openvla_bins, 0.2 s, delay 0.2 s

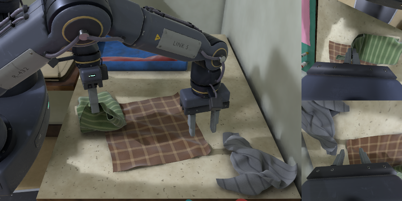R 135 73 806, 5 81 59, -98 16 -13, 46. L -151 19 841, 7 92 38, -29 -35 89, 3. Base. Camera 611, 0 -81 -59

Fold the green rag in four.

128 128 128 128 128 128 106 125 119 133 122 130 126 8 128 128 128
